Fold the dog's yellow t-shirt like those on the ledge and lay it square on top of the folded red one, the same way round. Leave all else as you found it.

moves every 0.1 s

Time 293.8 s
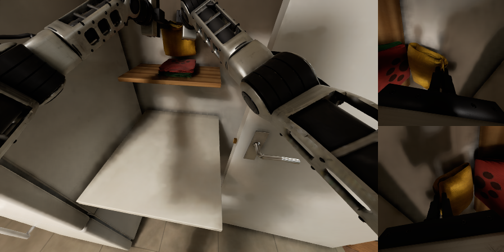C540 R498507413488521597491597477006e536523300 L477506415533524591508403523006e430520304

R503507505 L502506507499500501500
R502508505499500501500 L502507505500500502500
R501509504499500501500 L501509504499500501500
R500508502499500501500 L501508503499500501500
R501508502 L501506502
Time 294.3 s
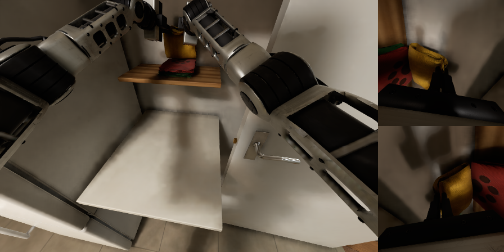C540 R499512415488523597489596476006e535523300 L478510417533526591510404524006e434521305

L501504501
hold
R500500500
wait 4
R500500499
hold
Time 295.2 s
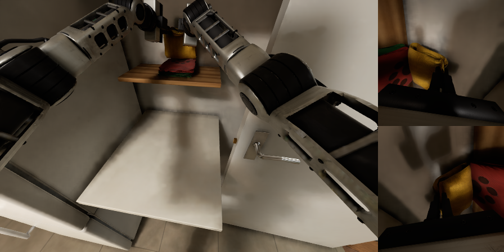C540 R499512415488523597489596476006e535524300 L478510417533526591510404524006e434521305

hold
hold
hold
R500500498499500501500 L499500498498501501500
R500501496498500501500 L499501495497501501500
R500502495497500501500 L499502494497500501500
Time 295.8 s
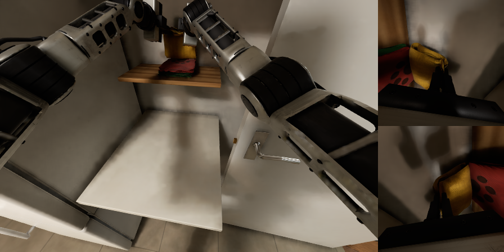C540 R499512414487524596488596475006e536525301 L477510416533529590511404526006e433521305

R500503494497500500500 L499503494497500500500
R499503494496500500500 L499503494497500500500
R499504493496499501500 L499504493496499501500
R499504492496499501500 L499504492495499501500
R500505492495499500500 L500504492495500500500
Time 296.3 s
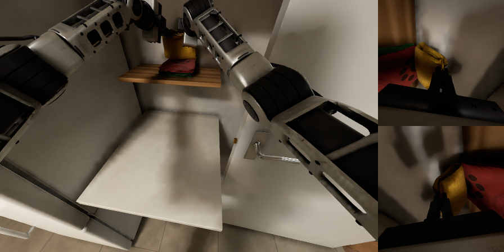C540 R498514410486530594488594468006e538529302 L477512413532535588512406533006e430521304

R499505492494499500500 L500506491495500500500
R499506492494499500500 L499506491494499501500
R499506491494499501500 L499506491494499501500
R500506491494499501500 L500506490494499500500
R499507491494499500500 L499508490493499500500
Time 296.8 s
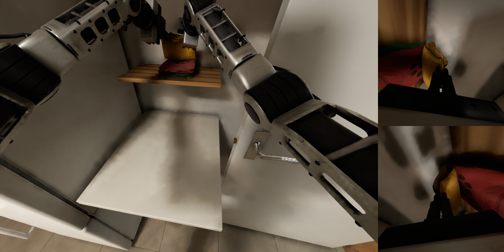C540 R498517406484540590488590458006e540530302 L477516408530544584511410543006e427520304

R498507490494499500500 L498508490493499501500
R499508490493499500500 L498508490493499501500
R500509491493499500500 L499509490493499500500
R500509492493499500500 L500510491493499500500
R499510492493499500500 L500510491493499500500
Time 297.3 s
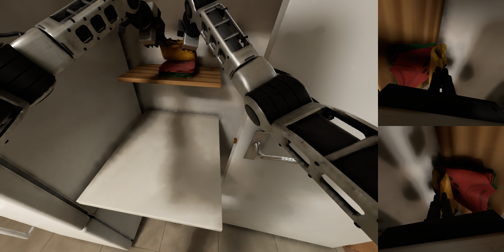C540 R498522400483551584489584447006e540532302 L476520402529555579511417554006e426520303

R499510491493499501500 L499510491494499500500e496497499
R499510491494499500500 L498511492494499500500
R499510493494499500500 L499511492494499500500
R499510494495499500500 L500510493495499500500
R500506496497500500500 L500506496497500500500
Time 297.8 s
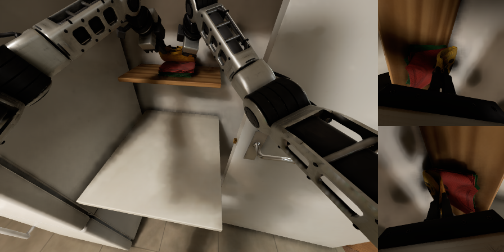C540 R497528396481560578490577437006e540534302 L476526398527563573510423563006e424520303

L500502499
L500500500499500500500
hold
hold
hold
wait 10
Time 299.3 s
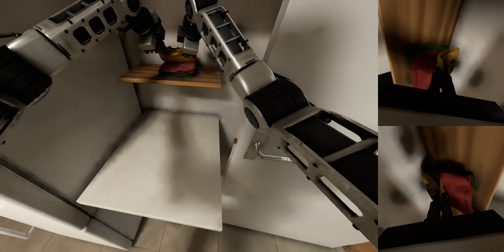C540 R497528396481561577490577437006e540534302 L476527398527564572510424564006e424520303

R499505498498499500500 L500505497499499500500
R499510496496499499500 L500510495497499500500
R499511495496499499500 L499511495496499500500
R499509495497500500500 L499510496497499500500
R500508496497500500500 L500509496497500500500
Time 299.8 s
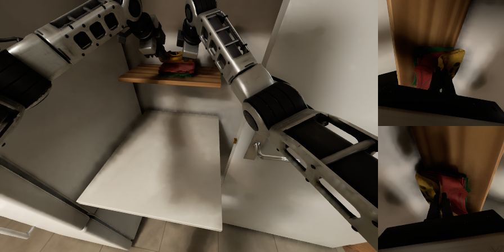C540 R497532394481565574491574433006e540536302 L475531395526567570509426567006e423522303

R500508496 L500508496
R500508497498500500500 L499507497498500499500
R500507498498500499500 L499508497498499499500
R500506498 L500507497498500500500
R500506498499499500500 L500506498
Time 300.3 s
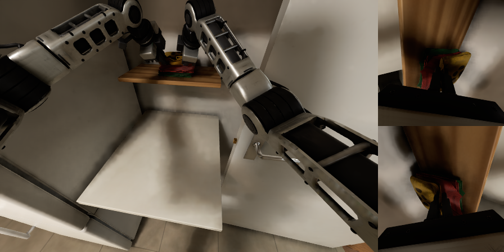C540 R497536392481567572492572431006e541538302 L475535394527569568508428569006e421524302

L500504499499500500500
R500505500498500500500 L500503500
hold
hold
hold
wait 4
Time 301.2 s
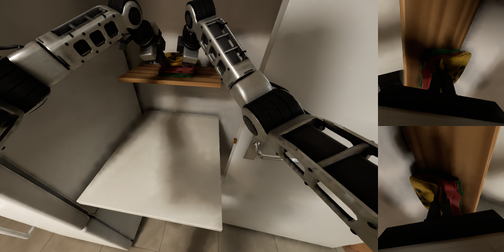C540 R496536392481567572492572431006e541538303 L475535394527568568508428569006e421524303

R500503501500500500500 L500502501
R500502500501501500500 L500501501500500500500
R500502501502501499500 L500500501502500500500
R500501501504500499500 L499500501504499500500
R500501501505500499500 L499500501506499499500
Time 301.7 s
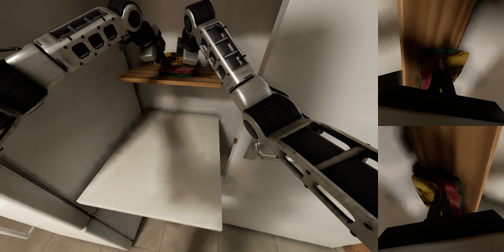C540 R497536392482563576492576435006e542541302 L475535394526565572507425565006e419525302

R500501501506500499500 L500500500506500499500
R500500501507500499500 L500500500506500499500
R500500501507500499500 L500500501507500499500
R500500501507500499500 L500500501508500499500
R500500500507500500500 L500500500507500499500
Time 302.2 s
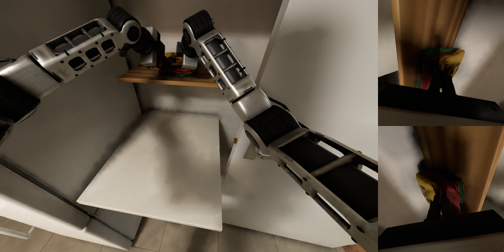C540 R496535392483553583494584446006e544547302 L475535394528554580505416554006e414528300

R500500501507500500500 L500500500507500500500
R500500501507500499500 L500500500507500500500
R500500500506500499500 L500500500506500499500
R500500500505500499500 L500499500505501499500
R500499501
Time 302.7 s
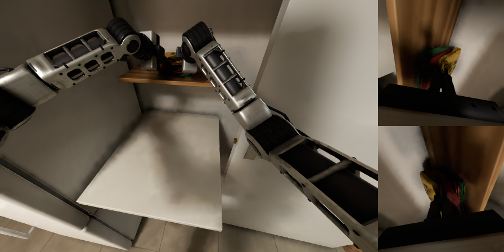C540 R497535392484543589495589456006e547553301 L475534393529544585505411545006e411531299

R500498502501500500510 L500498501501500500510e500497500
R500496503 L500496502e501495500
R500495502500500500515 L500494503500500500517e501496500
R500495503 L501494503
R500497503500500500508 L501496503500500500508
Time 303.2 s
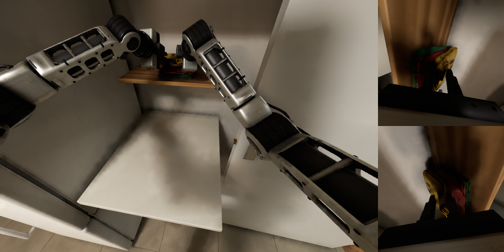C540 R497533393484542589495590456034e546551301 L475533395529544585505411545034e411530299

R500497502 L500497502
hold
hold
R500499500
hold
R500500500
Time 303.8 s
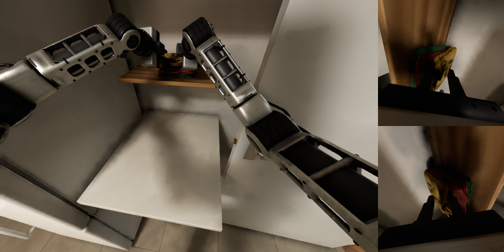C540 R497533394484543589495590456034e546550301 L475532395529544585505411545034e412530299

hold
B499500500
B493500500
L500500500 B486500500
B485500499
hold
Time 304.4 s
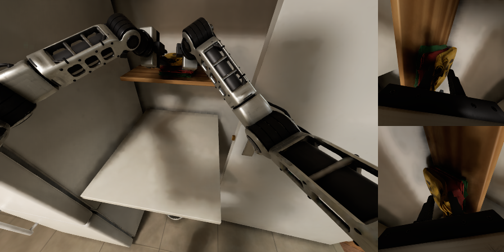C540 R497533394484542589495590456034e546551303 L475531395529544585505410544034e412530300

hold
hold
hold
hold
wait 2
B499500500
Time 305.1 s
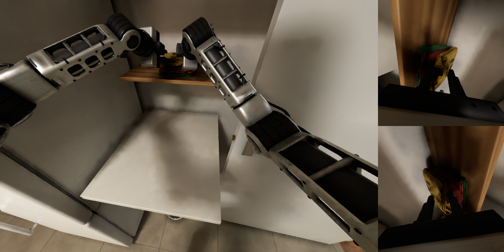C540 R497533394484543589495590456034e546550301 L475532395529544585505411545034e412530299

B493500500
B485500500
B484500500
hold
hold
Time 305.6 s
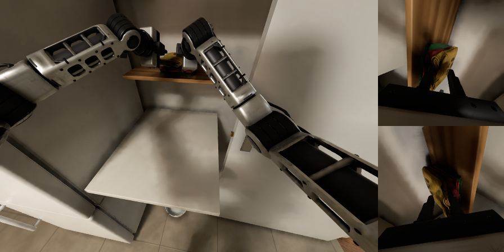C540 R497532394484542589495590456034e546551302 L475531395529544585505410544034e412530300

hold
hold
hold
hold
hold
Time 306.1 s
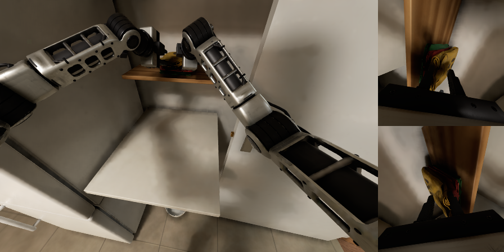C540 R497533394484543589495590456034e546550301 L475532395529544585505411545034e412530299

B498500500
B488500500
B474500500
B464500500
B466500500
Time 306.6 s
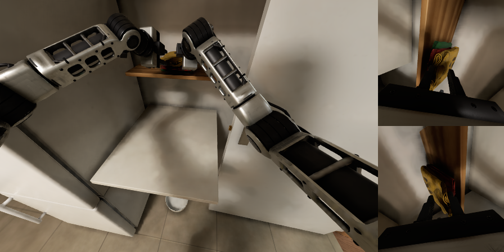C540 R497533394484542589495590456034e546551304 L475532395529544585505411544034e412530302

B479500500
hold
hold
hold
hold
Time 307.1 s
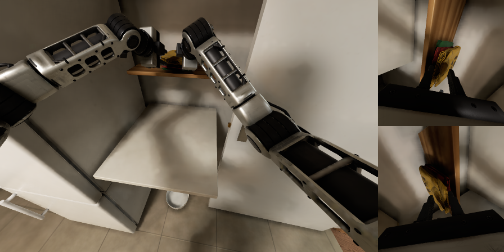C540 R497533394484543589495590456034e546550301 L475532395529544585505411545034e412530299

hold
hold
hold
R500500501502499500511 L499501502502500500511
R500500501504499500522 L499501503504500499522
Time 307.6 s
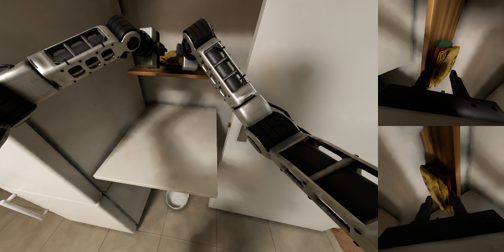C540 R497533394483541590495591458056e547551301 L475532396529542586505410543056e412530299

R500501502505500500500 L499502504505500499500
R500500503504500500508 L499501504504500499508
R500500503503500499500 L499501504503500500500
R500500502503500499507 L499501504503500500507
R500500502503500500500 L500501503503500500500
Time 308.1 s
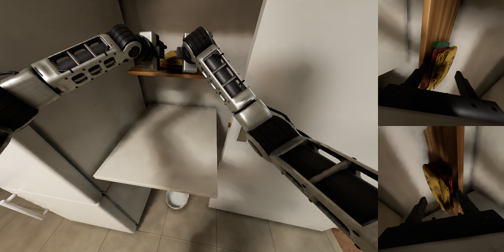C540 R497533395483535592496593464071e548553301 L475533398529536589504407536071e411533299

R500500502502500500505 L499501503503500500504
R500500501502500500500 L500500503502500499500
R500500501502500500500 L500500503502500499503
R500500501502500500500 L500500502502500500500
R500500501502500499503 L500501502
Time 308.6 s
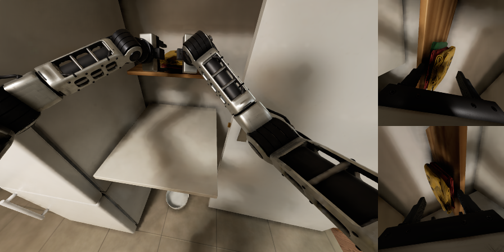C540 R497533396483531594496595468079e548554301 L474533399529532590503405533078e411534299

R500500502 L500500502501500500500
R501500502501500500500 L501500502502500500500
R501500502 L501500502
R501500503501500500500 L501500503
R500500504 L500499504
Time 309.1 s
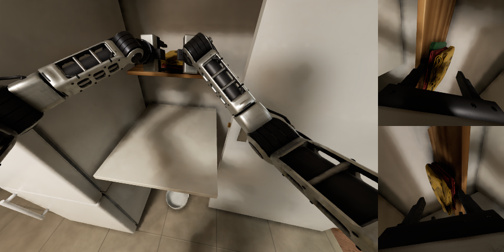C540 R497533397484529594497595470079e548555301 L475533401529530591503405531078e412535299

R500500504 L500500504
R501499504 L501500505
R501500506 L501500506
R501500507 L501500506
R501500507 L500500507
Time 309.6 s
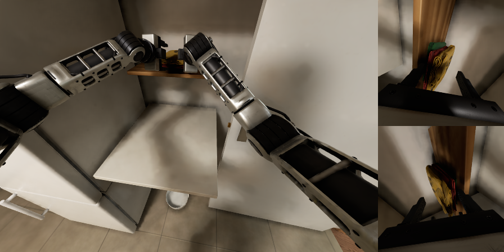C540 R497533400484529594496595470079e548553301 L475533404529531591503405531078e414534300

R501500508 L500500508
R501500509 L501500509
R501500510 L501500510
R501500510 L501500510
hold
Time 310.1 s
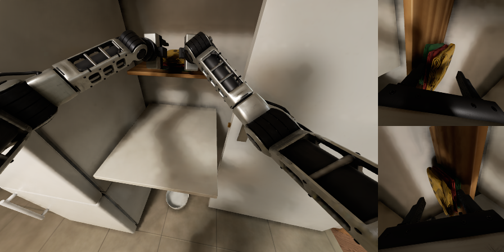C540 R498533405484529594497595470079e546549302 L476533409529530591503405531078e418533302

R500500501 L500500501
hold
hold
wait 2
R500500501
hold
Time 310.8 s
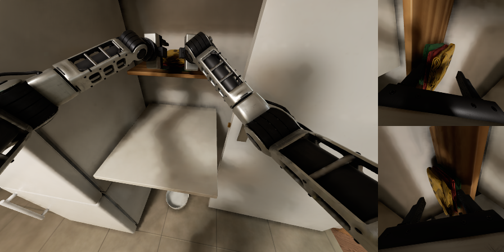C540 R498533406484529594497595470079e546549302 L475533409529530591503405531078e418533302

hold
hold
R500500502 L500500502
R500500503 L500500503
R500500503 L501500503
R501501504 L501501503
